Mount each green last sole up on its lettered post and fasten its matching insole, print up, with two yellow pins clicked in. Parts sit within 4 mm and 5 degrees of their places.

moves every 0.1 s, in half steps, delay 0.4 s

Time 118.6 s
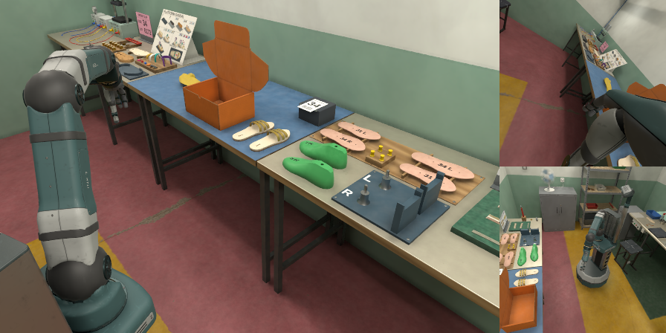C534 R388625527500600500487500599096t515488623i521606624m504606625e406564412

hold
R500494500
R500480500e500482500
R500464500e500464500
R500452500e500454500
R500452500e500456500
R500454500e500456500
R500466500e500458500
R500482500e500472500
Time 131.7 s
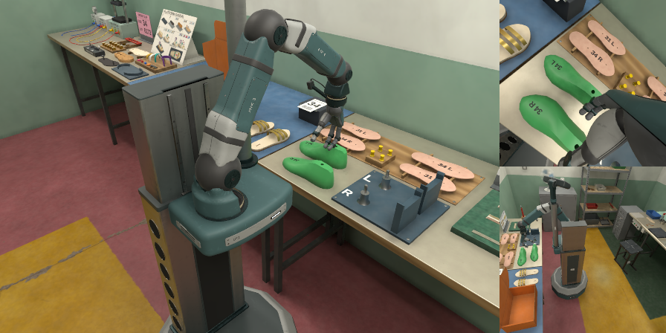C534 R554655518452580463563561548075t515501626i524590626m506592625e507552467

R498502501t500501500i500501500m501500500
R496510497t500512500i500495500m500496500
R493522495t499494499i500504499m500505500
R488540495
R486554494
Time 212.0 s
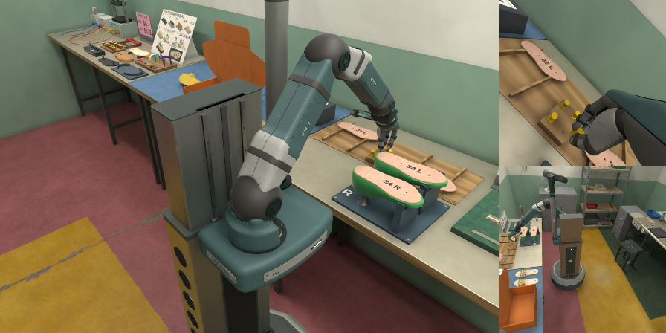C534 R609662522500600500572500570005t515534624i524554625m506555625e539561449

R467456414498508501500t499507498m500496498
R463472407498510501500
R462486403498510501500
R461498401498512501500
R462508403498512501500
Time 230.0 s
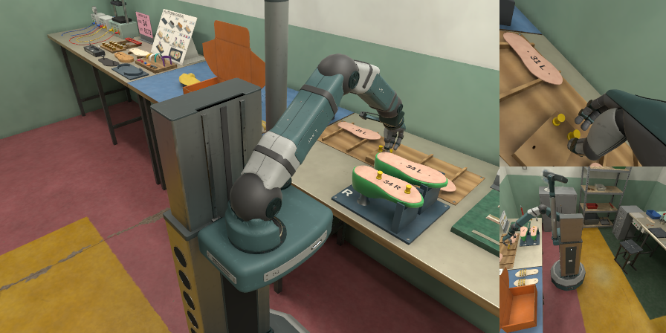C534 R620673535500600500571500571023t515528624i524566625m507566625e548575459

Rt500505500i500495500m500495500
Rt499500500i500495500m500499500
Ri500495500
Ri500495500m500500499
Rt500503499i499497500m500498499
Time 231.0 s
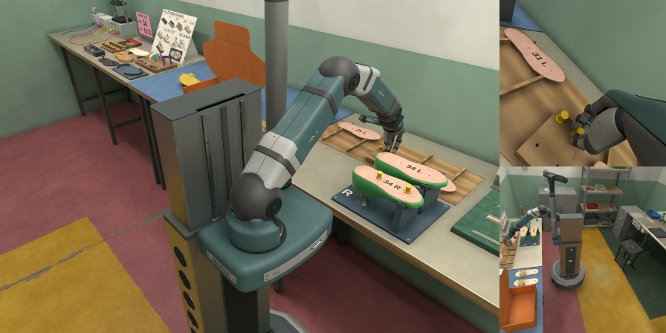C534 R620675535500600500571500571006t515534625i524553626m507557625e549576459

R498464483
R496452469500504500500
R495442453500506500500
R493434435500508500500
R488432421500508500500
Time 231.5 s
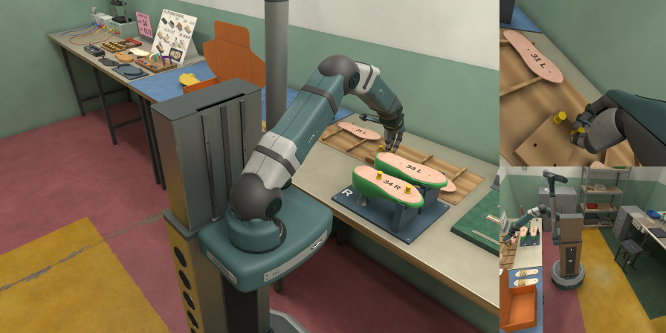C534 R620672535500600500571500570005t516536624i524555625m507557626e548575458

R483432410498510501500t500506498m499496498
R480436403498510501500
R478448400498512501500t500507498
R477460402498512501500m500496498
R479476410498510501500
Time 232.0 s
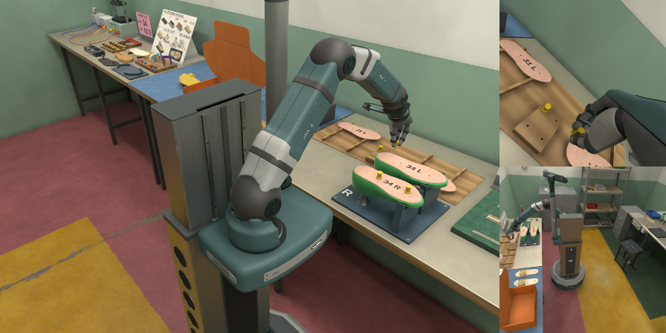C534 R618657521500600501575499566005t516536624i523555625m507557626e541561447

R480490423498510501500t499506498
R485502443498508501500
R491510460500506500500i500498499
R496512478t499504499m500497499
R499510489
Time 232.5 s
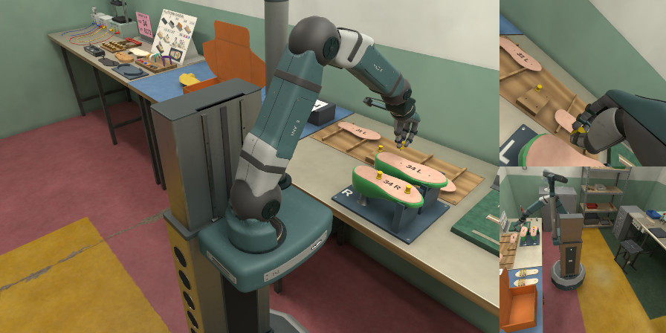C534 R612645496500600500581499558004t516536624i523555625m506557626e529548431

R501504497498500501500
Ri500499500
R500500500
hold
hold
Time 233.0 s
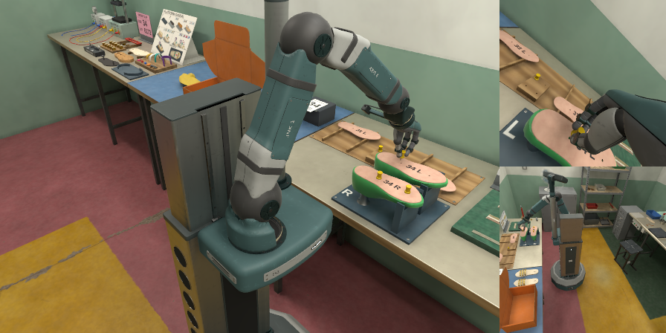C534 R609646487500600501584499555005t515536624i524554625m507557626e525546427

R502502499
R504506498
R504508498
R502510499
R500512500
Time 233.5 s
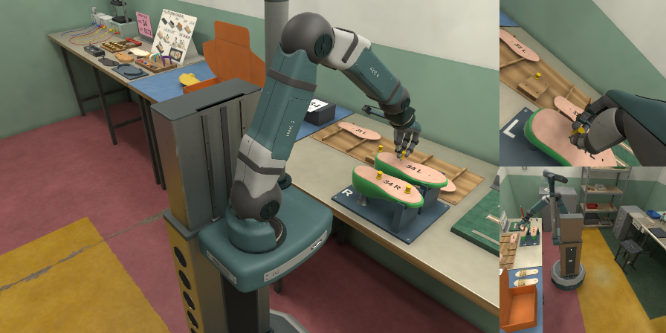C534 R609647487500600500584500555005t515536624i524554625m507557626e525546427

R498514501
R497516499
R497516499
R500512500
R498510501
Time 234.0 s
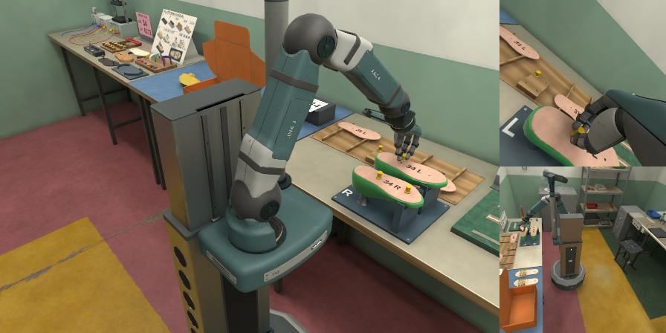C534 R610650486500600500584500555005t515536624i524554625m507557626e527547428

R497510499t500506498m499496498
R497508499t501507498
R497504499i499498499m500495498
R499498498
R499496498
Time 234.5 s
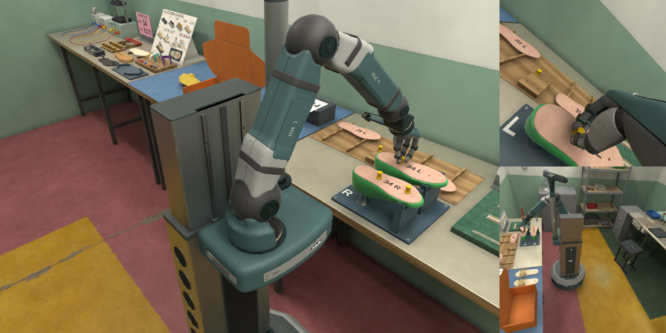C534 R610652486501600500584499555005t515536624i524554625m506557625e528547429

R498494501t500506499i500499500
Rt499504499m499496499
Rt500505499
R500496500t500506498m499495498
Rt500507498i499497499
Rt500505498i500498499m500496498
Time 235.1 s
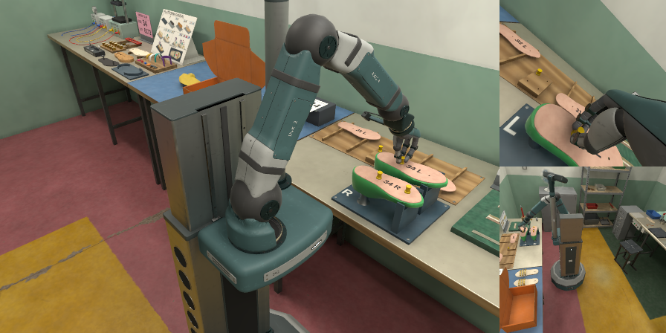C534 R610652486500600500584500555005t515536624i524554625m507557625e528547428

R499498498t500502500i500499500m500499500
R499500498t500499500i500502500m500501500
R500498500t500497500i500504500m500504500
R500498500t500495500i500506500m500505500
R498492501t500490499i500512500m500510499
R497486504t500493499i500509500m500507499
R493478517501498502500t500496500
R490474534501496502500
R486476554502492504500
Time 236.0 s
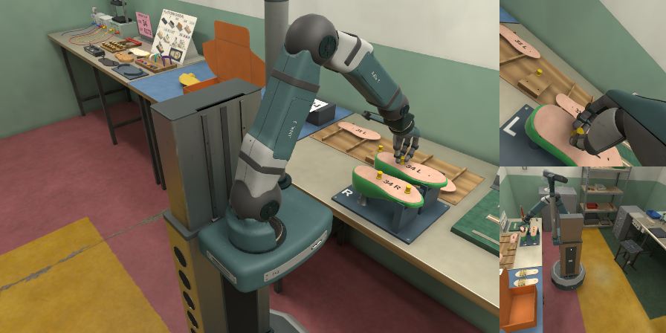C534 R610651486500600500584500555011t515533625i524557625m506560626e528547428

R486484571502490504500
R490498589501486502500
R494512603500484500500
R501528608500484500500
R509540609499484498500
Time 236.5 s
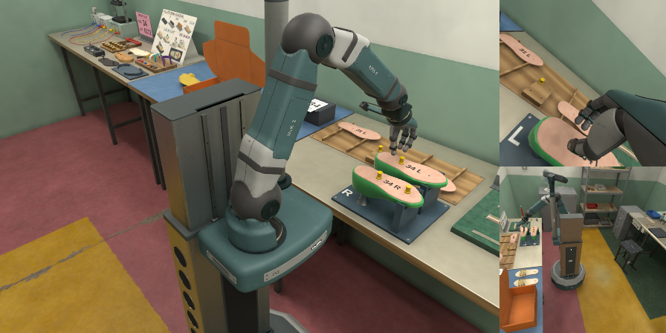C534 R608646493499600501582501557025t515526625i524566625m506567625e526547429

R516550606501486497500
R518556600501488497500
R517558585501490497500
R514558571503492496500
R512550552
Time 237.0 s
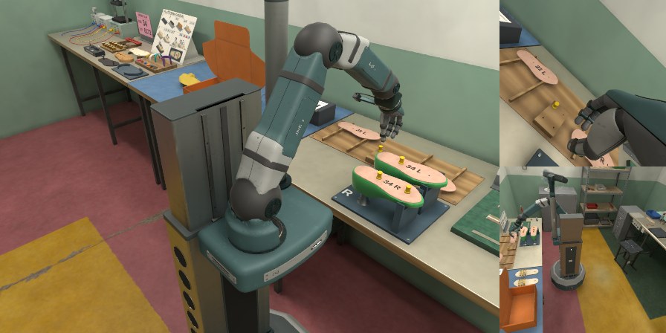C534 R608650519498600499573502568025t515526625i524566625m506567625e534555444

R509540536502498499500
R505528520502498499500
R502518508
hold
R500502500
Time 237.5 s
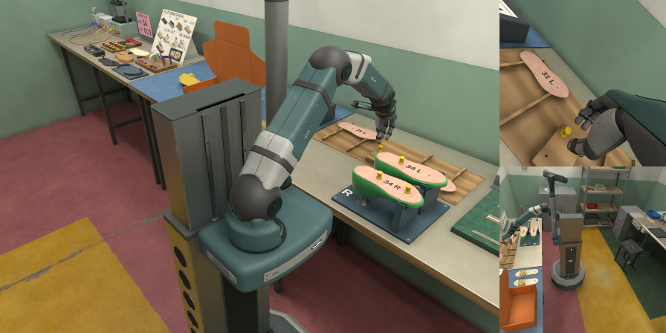C534 R613665540499600499567501574025t515526625i524566625m506567625e544571459

hold
hold
R499504498
R499512498
R501522497
R501526497500500500500t500506499i500496500m500496500
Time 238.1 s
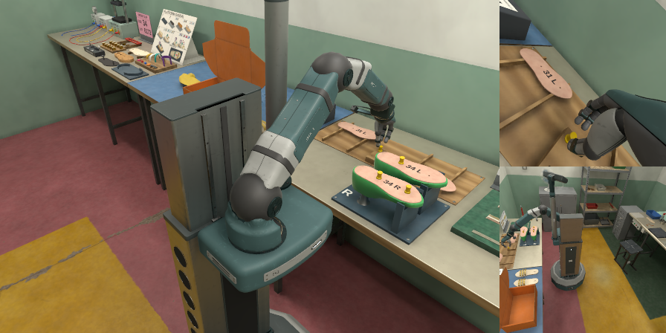C534 R613669543500600500567500574025t515526625i524566625m506567625e545575461

R501522497t500506499
R500514500t500505500i500496500m500496500
R500508500t500501500i499500500m501500500
Rt500505499i499498499m500498499
Rt500501500i500499500m500499500
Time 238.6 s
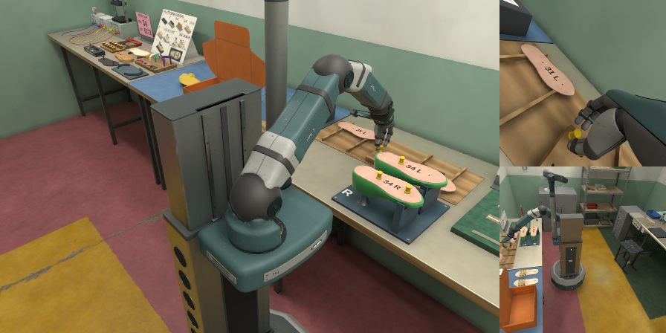C534 R613673543500600500567500574024t515527625i524566625m506566625e546576462

Rt500503499i500498500m500498500
Rt500502501i500497501m500497501
Ri500496501m500496501
Rt500502501i500496500m500496500
Rt500504500i500494500m500495500
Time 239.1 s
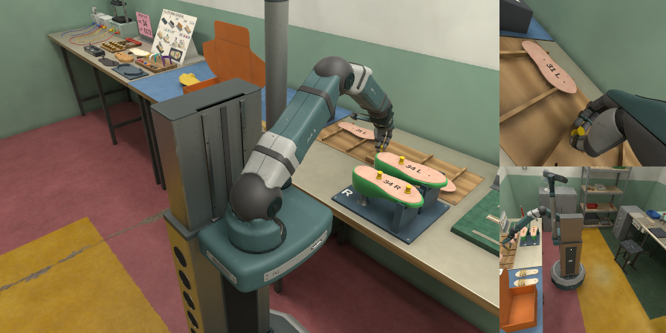C534 R614675543500600500567500574013t515534624i523562625m506562624e546577462

Rt500500499i500494500m500494500
Ri500494500m500499500
Rt500505499i500498499m500499499
Rt500511498i499498498m500498498
Rt501510498i499500498
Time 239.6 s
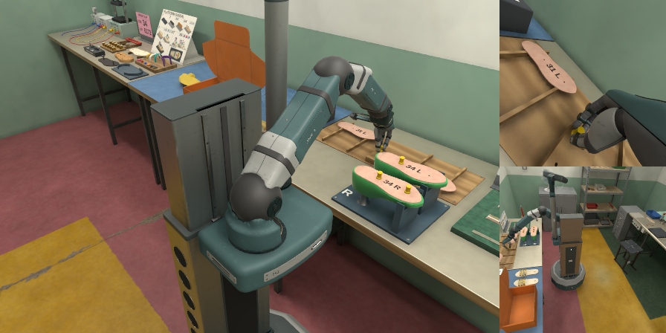C534 R614675543500600500567500574008t515535625i524558626m506558625e546577462

R499498498t501507498i499499499
R500494500t500505498
R500488500t500504499
R501478493500502500500i500496499
R502470481
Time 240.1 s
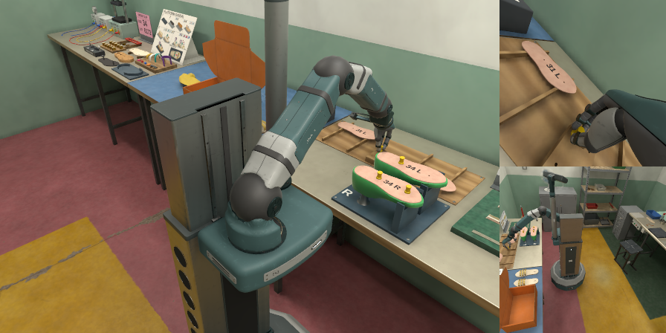C534 R614675543500600500567500574004t515537625i524555625m507558626e546577462

R504458467500504500500
R505450451498506501500
R509446431498510501500t501506498i499498499
R511446417498512501500
R514446404498514501500m499496498
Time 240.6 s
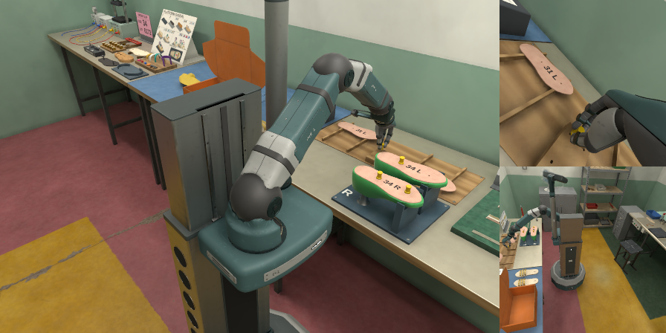C534 R614671541500600500568500574005t515536625i524555625m507558626e545574461

R515446397498514501500t500506498i499497499
R515448395498516501500t500507498m500495498
R517452394500516500500
R516458392500518500500
R518462391498518501500
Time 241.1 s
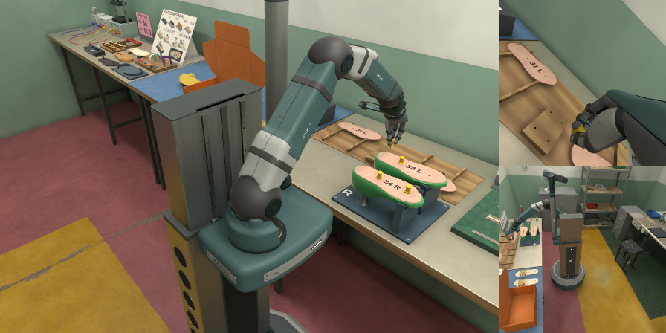C534 R616657522499600500574501567004t516537624i524555625m506557626e541561448

R520472390498518501500
R522484394500518500500
R519496406500518500500
R517506421500516500500
R513512440500512500500
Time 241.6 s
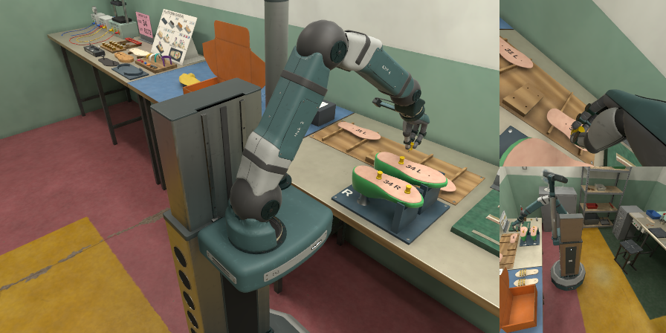C534 R619646497500600500583500556004t516537624i524555625m507557626e533550432

R509516458
R505514478499504498500
R504510489
R502504495498500501500
hold
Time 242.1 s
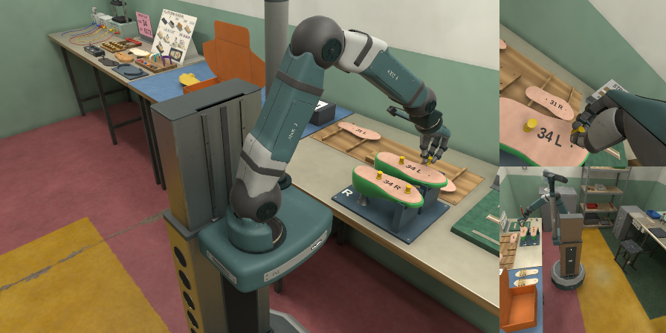C534 R623644472500600501591500542004t516537624i524555625m507557626e530547424

R500500500500500500500
hold
hold
R500502500
R502504499
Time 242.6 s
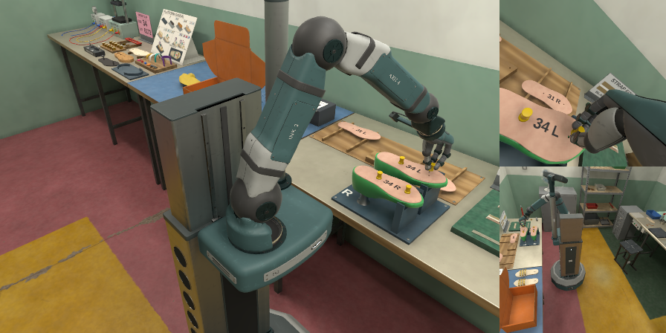C534 R624647469500600500592500540004t516537624i524555625m507557626e531547424

R501508497
R499510498
R497514499
R498514501
R498514501
R496516502
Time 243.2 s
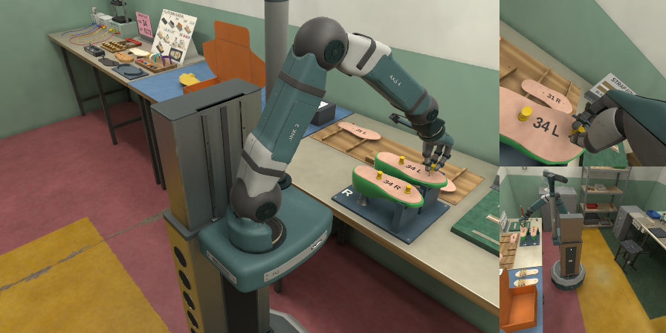C534 R624648469500600500592500540004t516537624i524555625m507557626e531547424

R496518500
R498518501
hold
hold
R498496501
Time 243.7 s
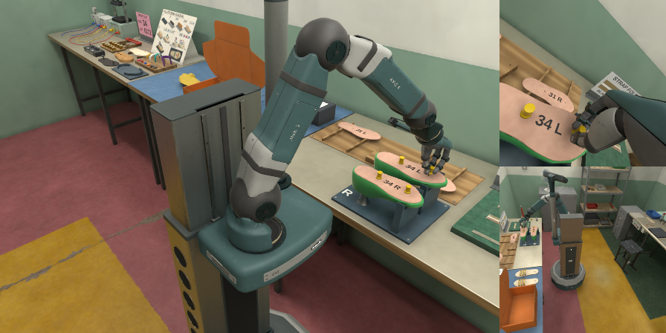C534 R624651469500600500592500540004t515537624i524555625m507558626e533548425

R498492501
R500490500
R501492502
R501496502
hold
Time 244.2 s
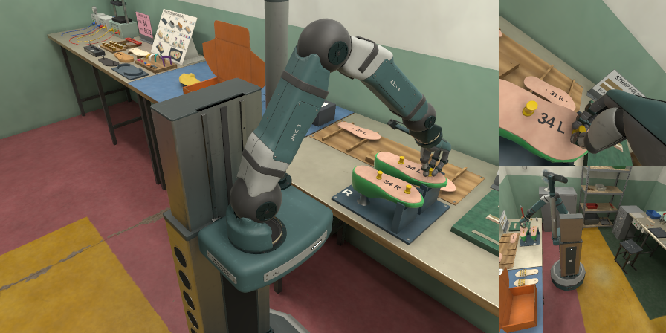C534 R624652469500600500592500540004t515537624i524555625m507558626e533548425

hold
R500496500
R499490498
R499484498
R501482497
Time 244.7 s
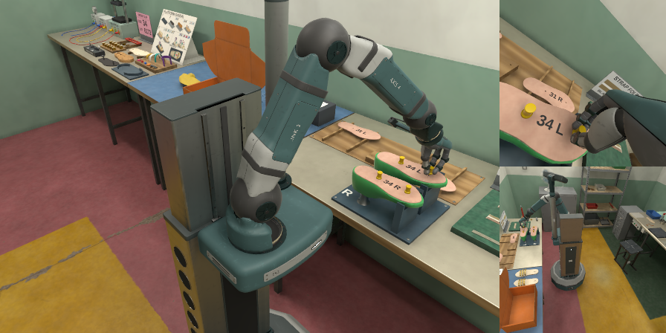C534 R624651469500600500592500540004t515537624i524555625m507558626e533548425

R502484499
R502488499
Rt502506498m499494497
hold
hold
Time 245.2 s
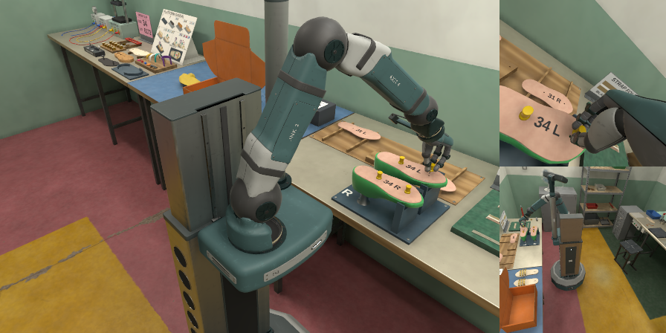C534 R624648469500600500592500540004t515537624i524555625m507558626e531547424

R500504500
R498508501t500506499m500496498
R498512501t500505499i499498499
R498514501
R498514501
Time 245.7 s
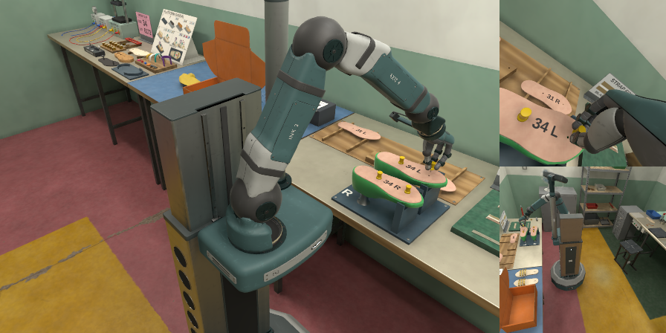C534 R624647469500600500592500540004t516536624i524555625m506557625e531547424

R498512501
R498510501
R499508498
R499504498
hold
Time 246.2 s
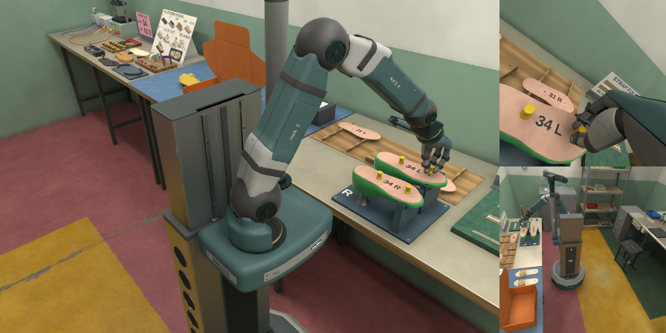C534 R624650469500600500592500540005t516536625i524555625m506557625e532548424

hold
R500504500t500507498
R498508501t500511497i499496499m500494497
R498512501t500513496i499495499m500493497
R498514501i499494498m499492496
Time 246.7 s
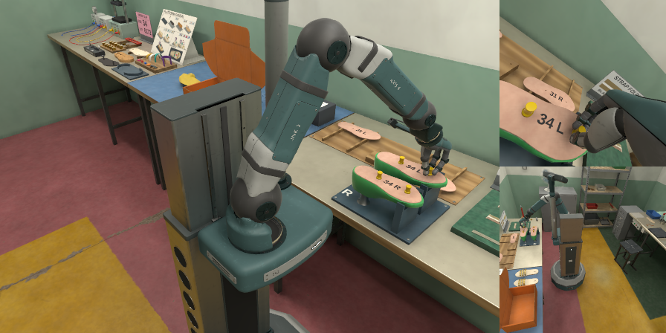C534 R624651469500600500592500540005t516536625i524555625m506557625e533548425

R497516499t501513496
R499518498t501515494i499493497m499491495
Rm500490495
Rt501516494i498493497m500492496
R500508500
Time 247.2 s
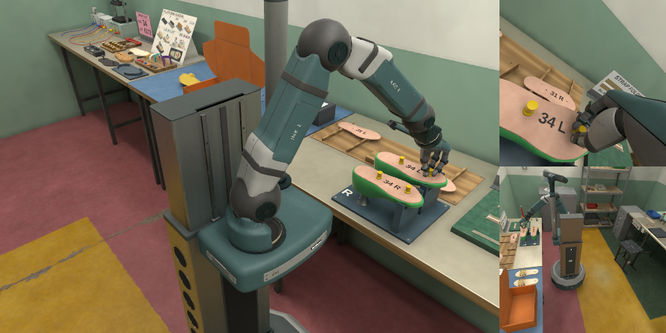C534 R624653469500600500592499540004t515537624i524555625m506557625e533548425

R500498500
R500496500
R500494500
Rt501510497i499495499m500494498
R501496502
